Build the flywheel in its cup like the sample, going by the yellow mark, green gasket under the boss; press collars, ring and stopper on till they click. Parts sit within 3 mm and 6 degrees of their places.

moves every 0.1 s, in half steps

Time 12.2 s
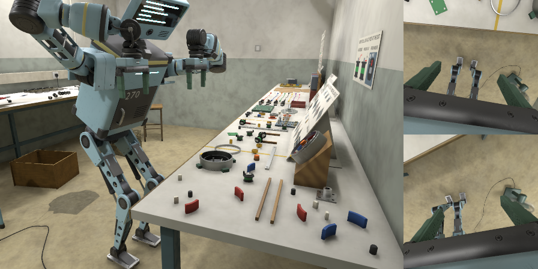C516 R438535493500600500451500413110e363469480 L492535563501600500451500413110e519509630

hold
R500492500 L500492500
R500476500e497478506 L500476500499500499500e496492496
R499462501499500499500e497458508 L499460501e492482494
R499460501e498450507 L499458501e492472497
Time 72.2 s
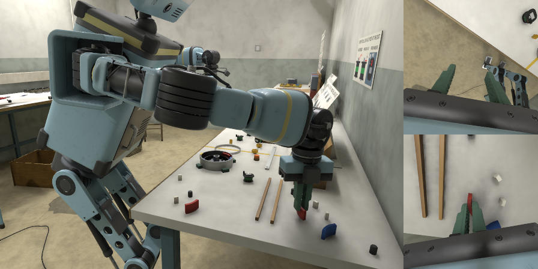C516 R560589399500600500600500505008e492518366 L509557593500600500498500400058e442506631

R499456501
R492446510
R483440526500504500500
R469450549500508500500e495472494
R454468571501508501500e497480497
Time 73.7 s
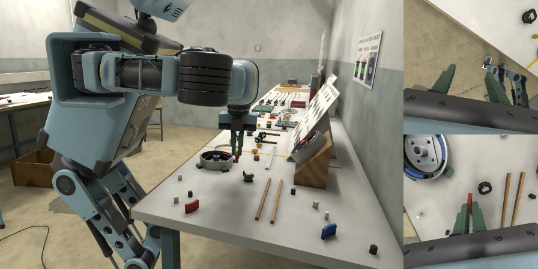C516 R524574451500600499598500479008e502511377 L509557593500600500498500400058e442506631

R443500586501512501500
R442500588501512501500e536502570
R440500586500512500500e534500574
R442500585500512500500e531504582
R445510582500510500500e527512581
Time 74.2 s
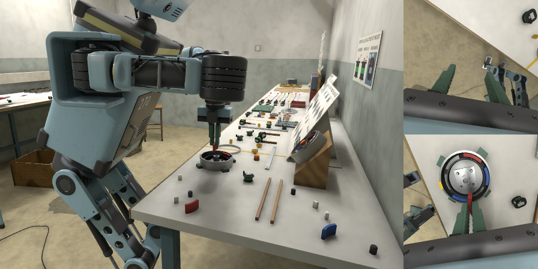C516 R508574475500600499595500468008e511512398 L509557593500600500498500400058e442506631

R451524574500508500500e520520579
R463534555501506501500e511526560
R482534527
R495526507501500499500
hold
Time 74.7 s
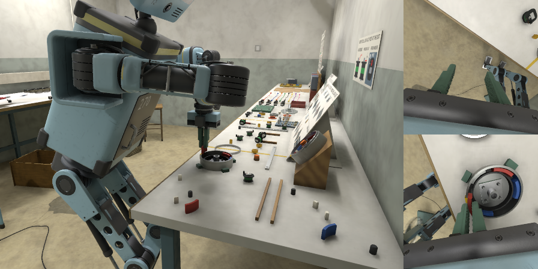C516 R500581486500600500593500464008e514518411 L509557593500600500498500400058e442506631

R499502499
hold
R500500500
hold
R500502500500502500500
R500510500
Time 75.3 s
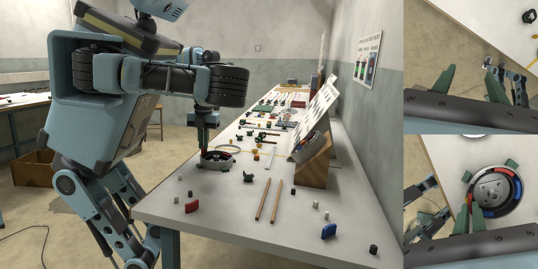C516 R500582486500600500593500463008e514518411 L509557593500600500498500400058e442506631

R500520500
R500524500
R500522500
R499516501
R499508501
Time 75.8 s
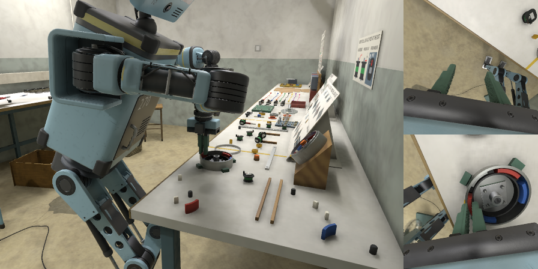C516 R500587487501600500593499463008e514521411 L509557593500600500498500400058e442506631

hold
hold
R499500499500500503515
R499500499500500503512
R500502500500500500500
hold
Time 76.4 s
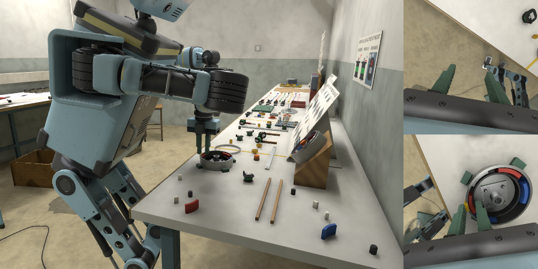C516 R500587486499600500593501463020e514522411 L509557593500600500498500400058e442506631

R501494501
R501478499
R512466484500504500500
R529462458500508500500
R543468434500510500500
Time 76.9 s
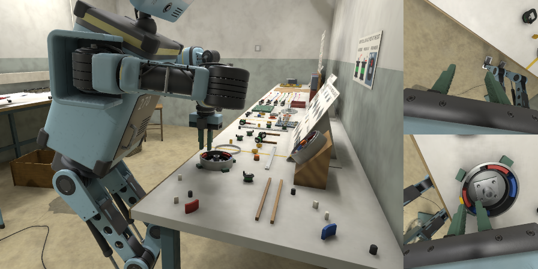C516 R503581482500600500592500461020e513518406 L509557593500600500498500400058e442506631

R552482418500510500500
R557494411500512500500e470484414
R556500409500514500500e466486418
R557500411500516500500e463488423
R558500409500518500500
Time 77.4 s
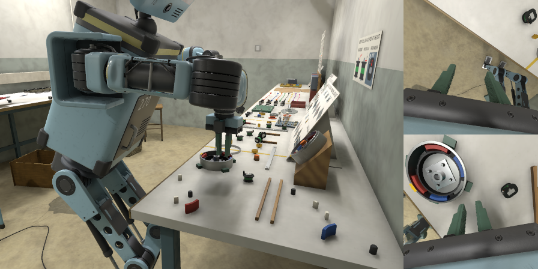C516 R518579459500600500586500450020e505514383 L509557593500600500498500400058e442506631

R558500409499518501500
R557500411499518501500
R557500411499518499500
R557500411499518499500
R558500409499518499500
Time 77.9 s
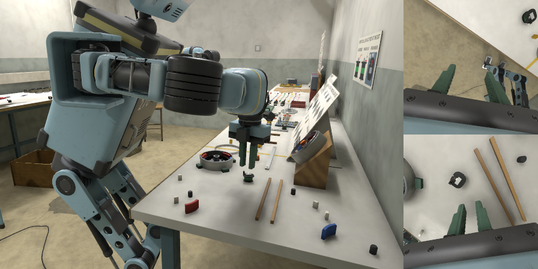C516 R534579434499600500576501436020e495513368 L509557593500600500498500400058e442506631

R558500409500518500500e476494473
R558500409500518500500e478492479
R557500411499518499500
R557500411499516499500
R557504411500516500500
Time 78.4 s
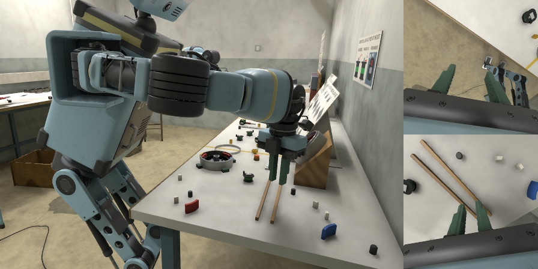C516 R550579410499600500565501424020e489513363 L509557593500600500498500400058e442506631

R558498409499516499500
R558498409499514499500
R557504414499512499500
R554514416499512499500e520504519
R541524436499510499500
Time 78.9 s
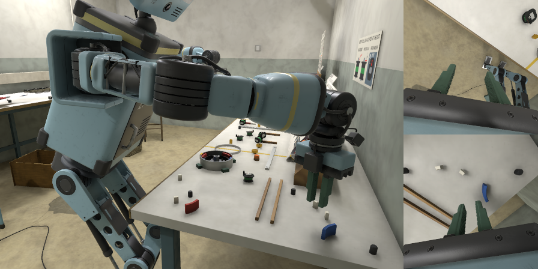C516 R565580388499600501555501417020e492514366 L509557593500600500498500400058e442506631

R524528464
R512522486499502499500
hold
hold
hold
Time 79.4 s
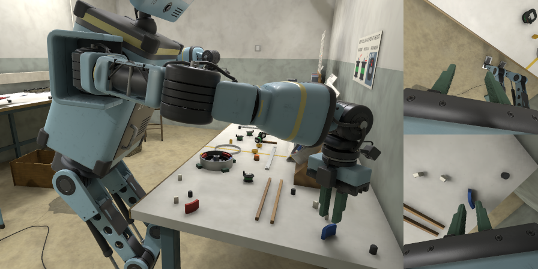C516 R569585381499600501552501414020e494517368 L509557593500600500498500400058e442506631

hold
R500514503499502499500
R501528504497504500500
R500532503499504501500
R500526503500502500500
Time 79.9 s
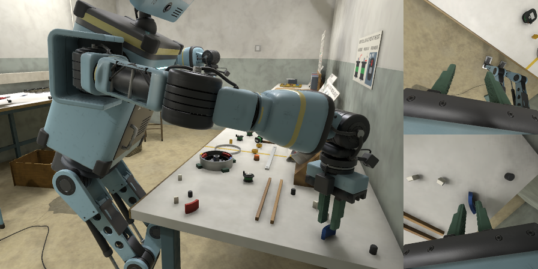C516 R569590381499600499550500413020e495519369 L509557593500600500498500400058e442506631

R500516500
hold
hold
hold
R500500500500500500480
hold
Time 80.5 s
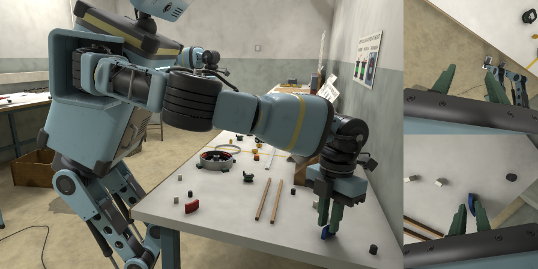C516 R569591381500600499550500413010e495520369 L509557593500600500498500400058e442506631

hold
hold
R500492500
R500478500
R500462500
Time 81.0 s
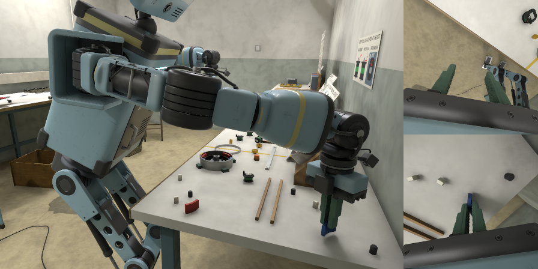C516 R569588381500600499550500413008e495519369 L509557593500600500498500400058e442506631

R499450501
R493442517500502500500e493468490
R481440542500504500500e489464485
R467452565500506500500e484472482
R456474586501506501500e489484488
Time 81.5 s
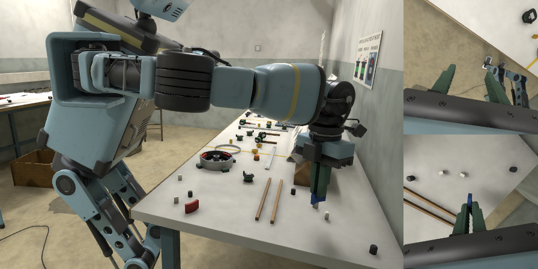C516 R564574392501600499547499412008e492511365 L509557593500600500498500400058e442506631

R451490595501508501500e495492494
R450498599501508501500e500496500
R450500599501508501500e507498507
R451500601503508500500e512500513
R451502601503510500500e517500519
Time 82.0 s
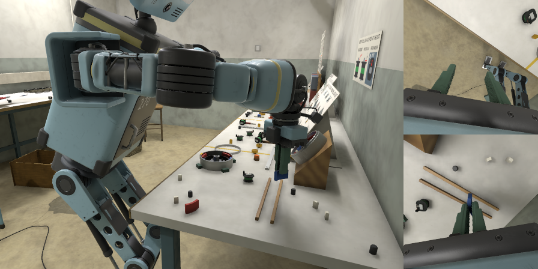C516 R550573418500600499540499408008e493510366 L509557593500600500498500400058e442506631

R450502599501510501500
R450500599501510501500
R450500599501510501500
R450500599500510500500e535498544
R450500599500510500500e537496553
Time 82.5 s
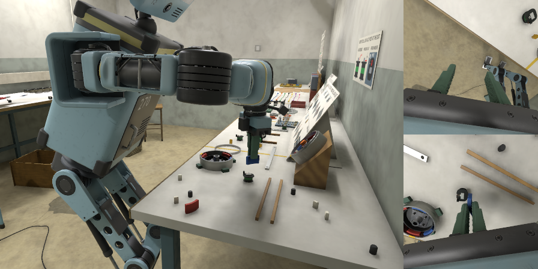C516 R537574443500600499531499405008e500510375 L509557593500600500498500400058e442506631

R451500598500510500500e537500558
R451500598501510501500e536502564
R450502597501510501500
R450498599501508499500
R450498599501508499500
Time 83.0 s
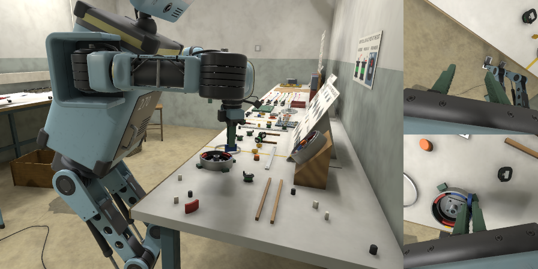C516 R522573472500600500522499402008e510511394 L509557593500600500498500400058e442506631

R450502599500508500500
R451510595500508500500e521506589
R456522588500506500500e515510589
R465532566501504501500
R483536535
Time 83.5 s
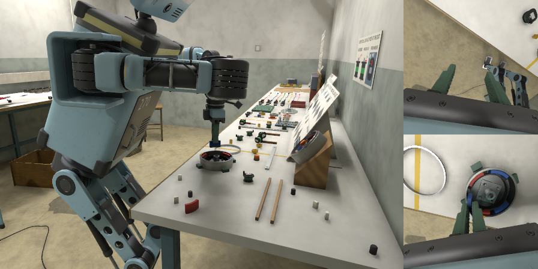C516 R510579495499600499516499401008e515514417 L509557593500600500498500400058e442506631

R495528510501502499500
hold
R500502500
hold
hold
R499502499500498500500
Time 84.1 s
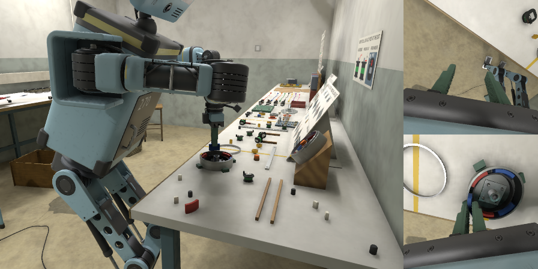C516 R510582495500600500515500401008e515517418 L509557593500600500498500400058e442506631

R499504499
R499510499
R499516499
R500520500
R500520500
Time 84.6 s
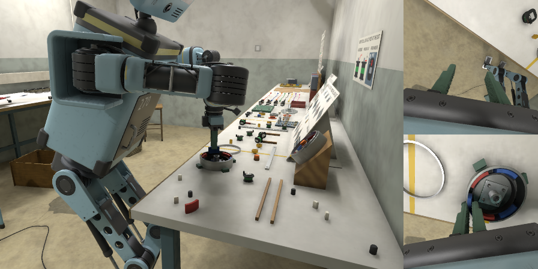C516 R510584495500600500516500401008e515519418 L509557593500600500498500400058e442506631

R500516500
R500512500
hold
hold
R500502500500500500514
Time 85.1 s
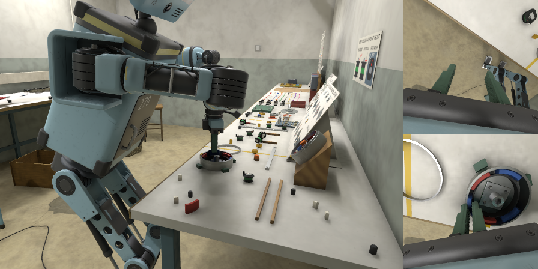C516 R510587495500600500516500401008e515520418 L509557593500600500498500400058e442506631

R500502500500500500512
hold
hold
R500496500
R499484499
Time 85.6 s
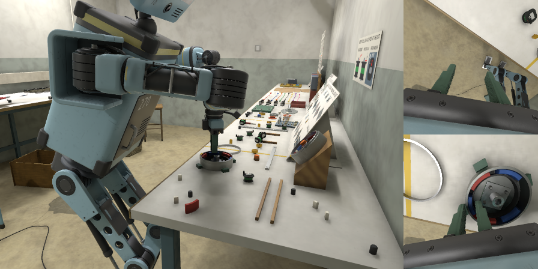C516 R510587495500600500516500401020e515520418 L509557593500600500498500400058e442506631

R499470493
R493462466500494500500
R488462436500490500500e495468435
R483474410500486503500e486474413
R481490399500484503500e477486400
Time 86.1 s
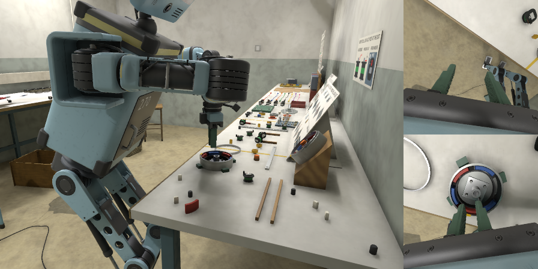C516 R508579485500600500521500402020e513514405 L509557593500600500498500400058e442506631

R478498396500482500500e467492395
R479500393500480500500e457492393
R480500394499480501500e450490397
R481500396499480501500e441490399
R480500397499480501500e431488400
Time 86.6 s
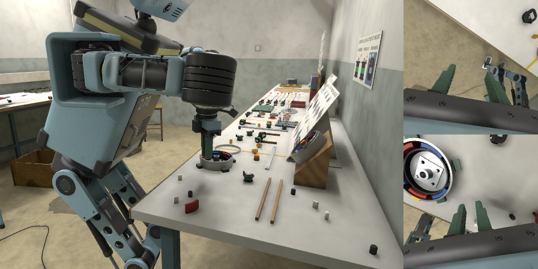C516 R503579456500600500539500408020e501512376 L509557593500600500498500400058e442506631

R478500396499478501500
R478500396500478500500
R481500396500480500500
R481500396499482501500
R481502396499482501500
